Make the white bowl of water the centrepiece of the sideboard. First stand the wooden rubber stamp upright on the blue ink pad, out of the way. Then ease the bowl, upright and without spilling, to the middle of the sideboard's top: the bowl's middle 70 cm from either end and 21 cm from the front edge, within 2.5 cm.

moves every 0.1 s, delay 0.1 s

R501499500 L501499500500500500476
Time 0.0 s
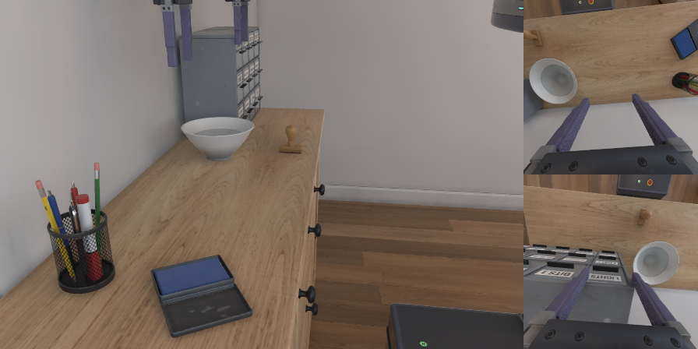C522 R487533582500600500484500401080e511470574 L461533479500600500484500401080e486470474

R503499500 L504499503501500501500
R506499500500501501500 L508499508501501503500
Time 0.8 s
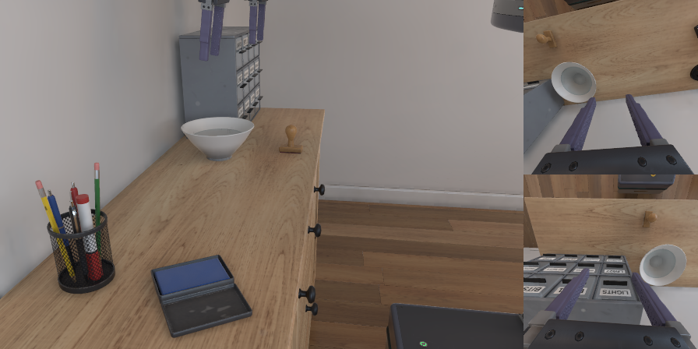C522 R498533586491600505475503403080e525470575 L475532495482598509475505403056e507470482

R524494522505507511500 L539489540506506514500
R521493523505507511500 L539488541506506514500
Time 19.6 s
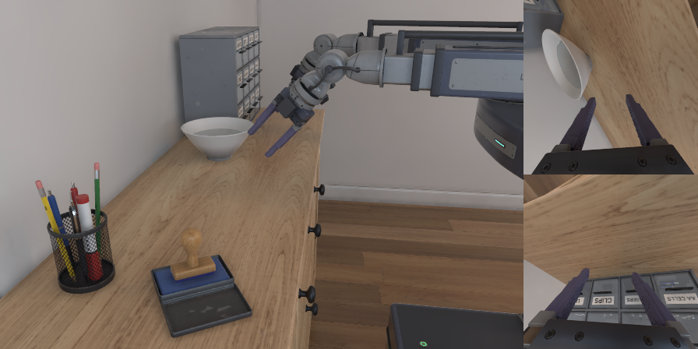C522 R517588614451582529449500414080e570536583 L499583505438574526560566455056e561536480

L511496532509496498500
L508497520506498498500
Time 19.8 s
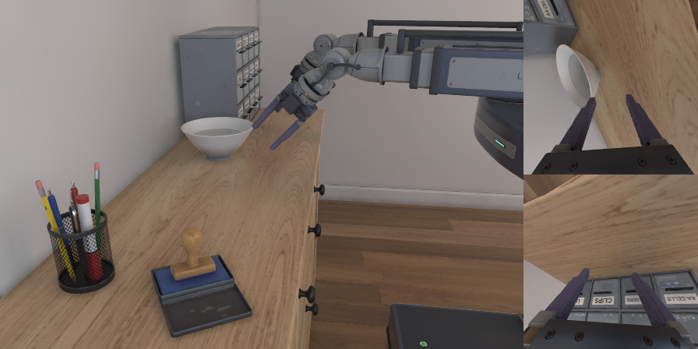C522 R517588614451582529449500414080e570536583 L502582514438573529562568462056e563536486

L504498509503499499500
hold
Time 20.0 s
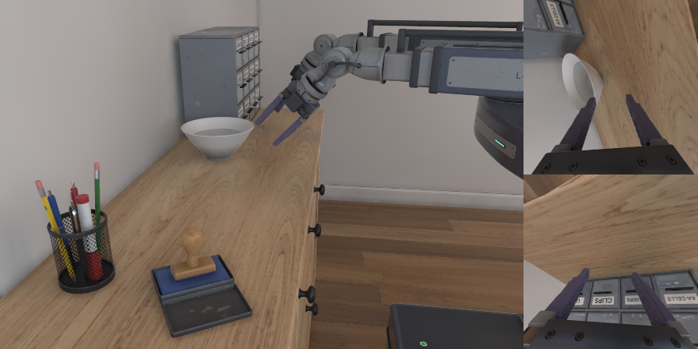C522 R517588614451582529449500414080e570536583 L503582519438572531564569467056e564536489

hold
hold
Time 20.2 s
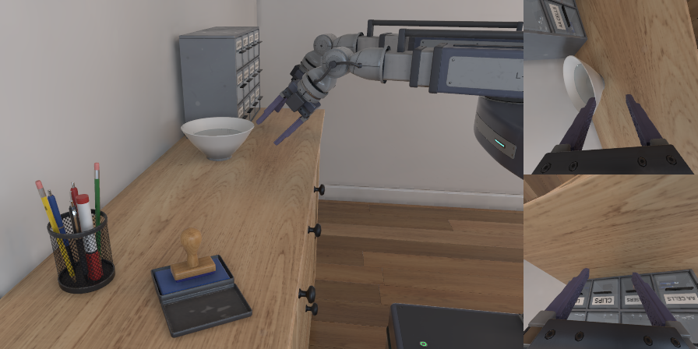C522 R517588614451582529449500414080e570536583 L504581520438572531564570468056e565536489

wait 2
L500499498
hold
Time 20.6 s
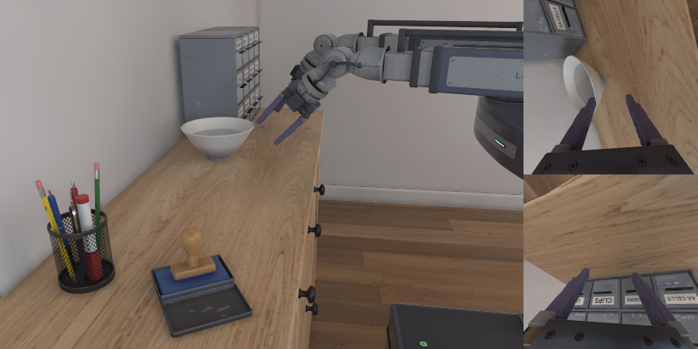C522 R517588614451582529449500414080e570536583 L503581520438572531564570467056e564536489

hold
hold
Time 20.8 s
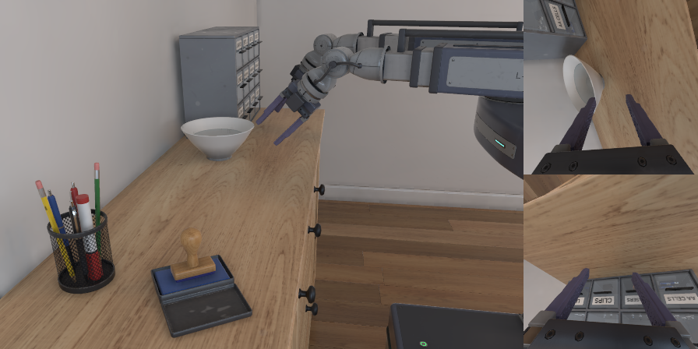C522 R517588614451582529449500414080e570536583 L503581520438572531564570467056e564536489

L495499502
L489500505500500499500
L479503510499500498500
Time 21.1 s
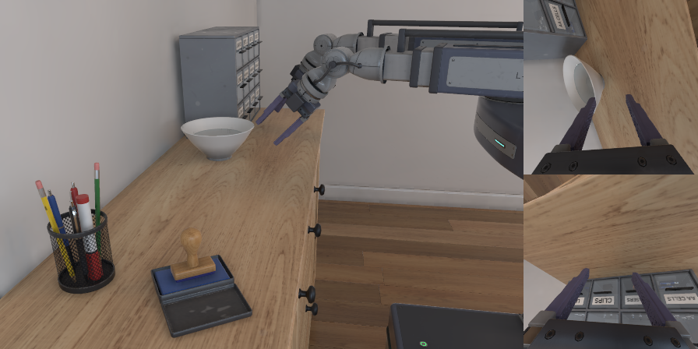C522 R517588614451582529449500414080e570536583 L503581520438572531564570467056e564536489

L472505514498500496500
L472508514497500494500
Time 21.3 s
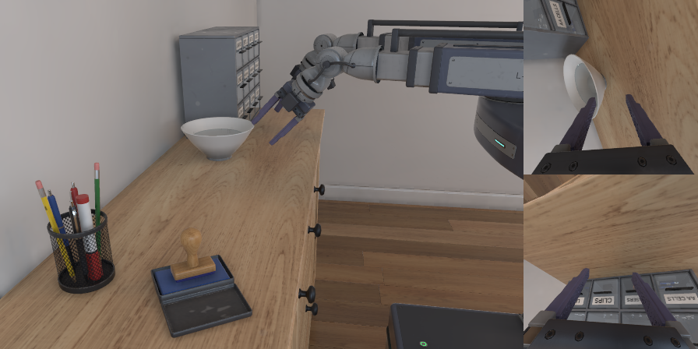C522 R517588614451582529449500414080e570536583 L499582521439573531565569467056e560536491

L476511512496500493500
L485509507497500494500
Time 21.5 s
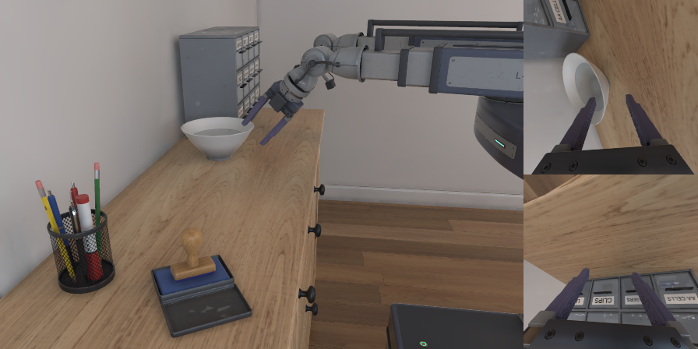C522 R517588614451582529449500414080e570536583 L493584524441575530567566466056e552536495

L493506503498500495500
hold
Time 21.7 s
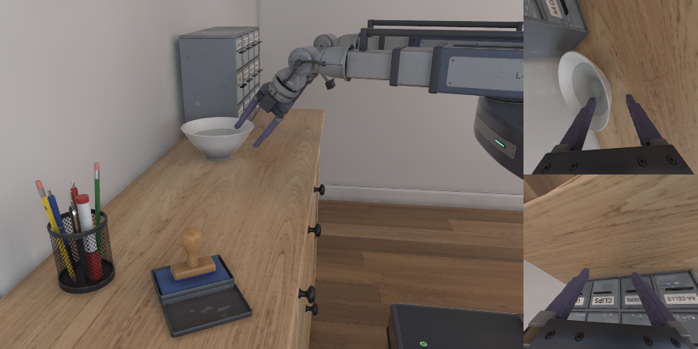C522 R517588614451582529449500414080e570536583 L490586526445579528570561464056e546536498

L500500500
hold
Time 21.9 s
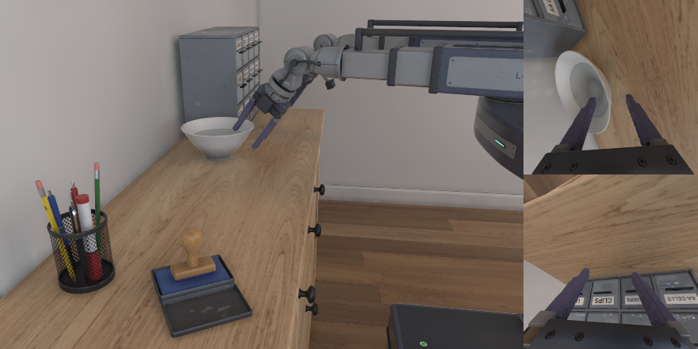C522 R517588614451582529449500414080e570536583 L489587526447580527572560464056e545536498

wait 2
L500499499500500500460
L500499499500500500460
L500499499500500500460
hold
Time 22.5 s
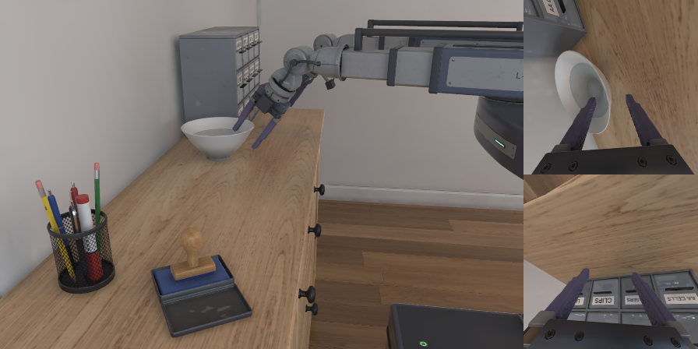C522 R517588614451582529449500414080e570536583 L489587526447580527572560464056e545536498

L501499500500500500460
L501499500500500500466
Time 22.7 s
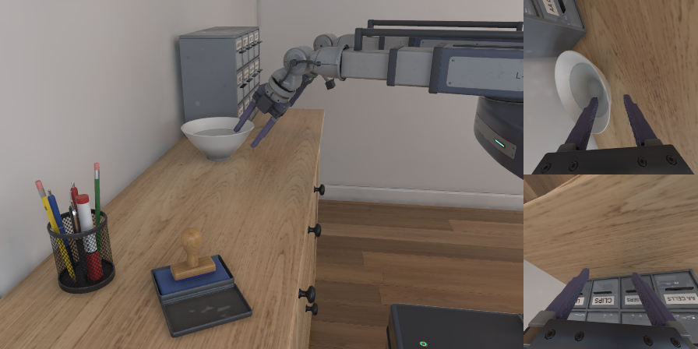C522 R517588614451582529449500414080e570536583 L489587526447580527572560464043e545536498

hold
hold
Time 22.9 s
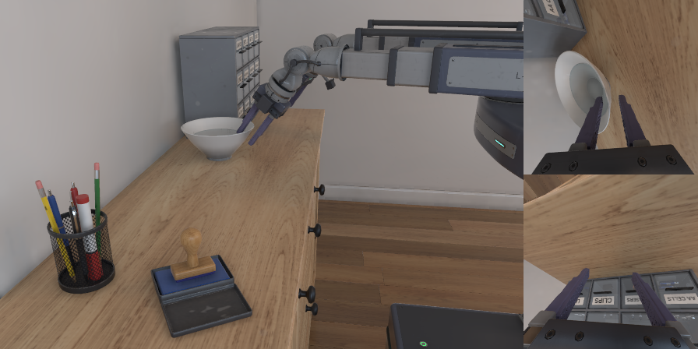C522 R517588614451582529449500414080e570536583 L489587526447580527572560464025e545536498

hold
hold
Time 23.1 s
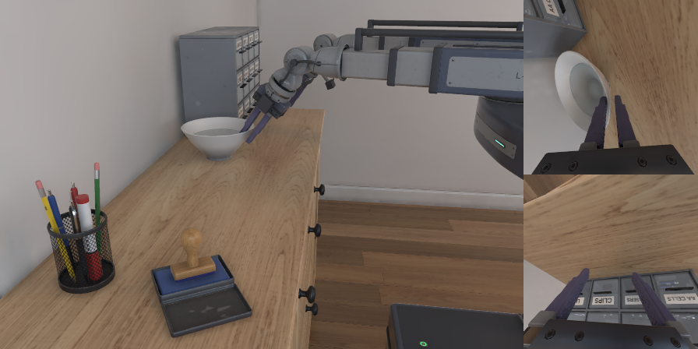C522 R517588614451582529449500414080e570536583 L489587526447580527572560464012e545536498

hold
L500499500500500500497
L500499500500500500497
L500499500500500500497
L500499500500500500497
L500499500500501500497
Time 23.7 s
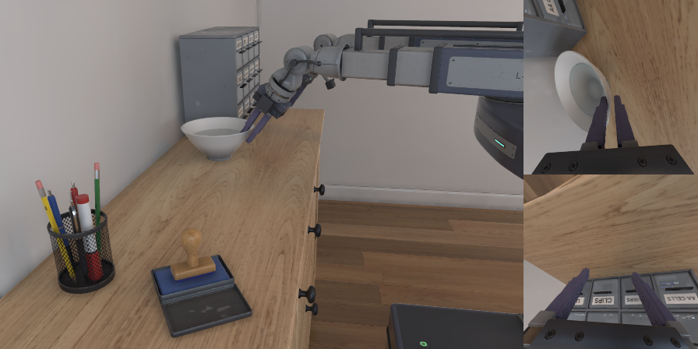C522 R517588614451582529449500414080e570536583 L489587526447580527572559464012e545536498

L500499500500501500497
L500499500500500501505
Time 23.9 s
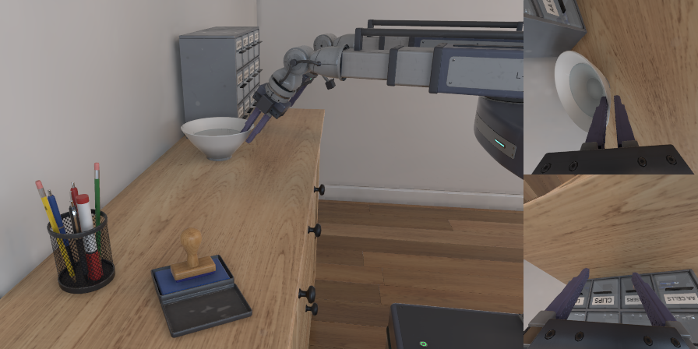C522 R517588614451582529449500414080e570536583 L489587526447580527572559464012e545536498

hold
hold
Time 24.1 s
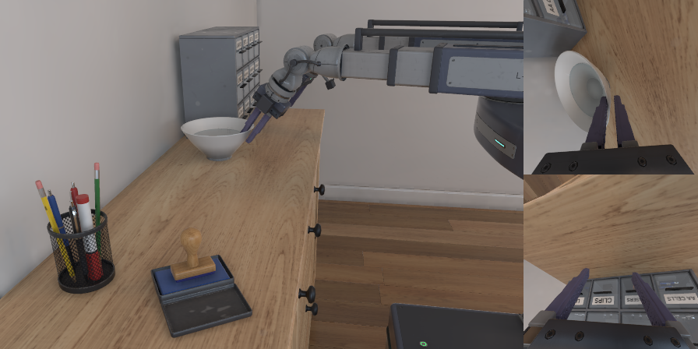C522 R517588614451582529449500414080e570536583 L489587526447580527572559464012e545536498

hold
L500499498499501500490
L501499495
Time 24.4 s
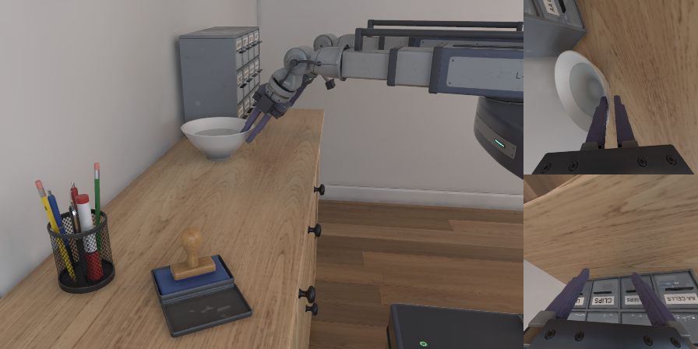C522 R517588614451582529449500414080e570536583 L489587526447580527572560465012e545536498

L502499491500500500500
L503498486
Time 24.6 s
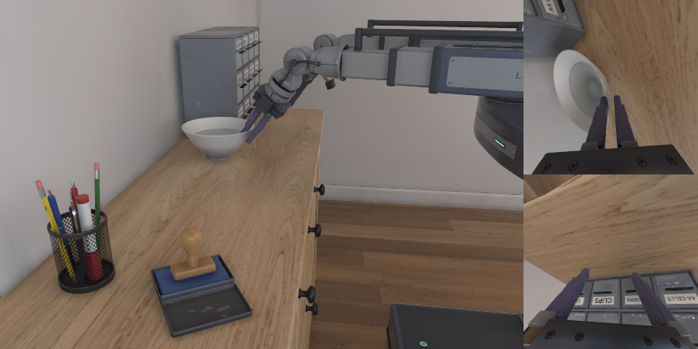C522 R517588614451582529449500414080e570536583 L489587526447581527572559464011e545536498

L505498480499498501500
L506499475
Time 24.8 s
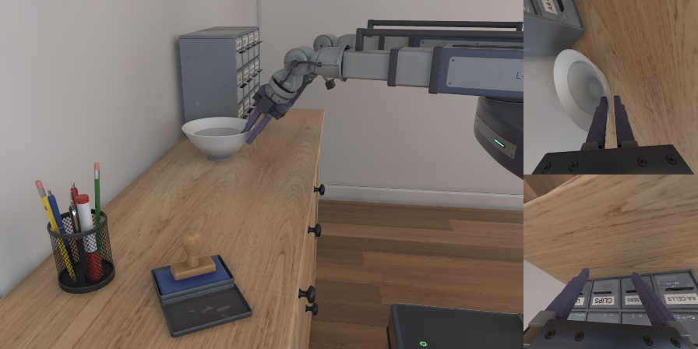C522 R517588614451582529449500414080e570536584 L490587524448581528572559464011e545536496

L507499471500497500500
L507499467500497500500
